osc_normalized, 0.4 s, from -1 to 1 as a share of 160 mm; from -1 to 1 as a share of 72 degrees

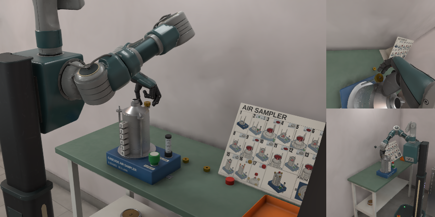R 485 -46 257, 0 0 -100, 56 -83 0, 38, tips 15 20 124, 23 74 126, 6 74 125, -10 40 66, -22 39 60. Base. Camera -692 -896 772, 78 51 -35, 55 -84 -1

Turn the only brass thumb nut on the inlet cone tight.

[-0.006, 0.001, 0.004, -0.002, 0.001, 0.415, 0.49, 0.000, 0.053, 0.004, 0.000, -0.039, 0.000, 0.001, -0.058, 0.004, 0.000, 0.000, 0.000, 0.000, 0.000, 0.000, 0.000, 0.000, 0.000]
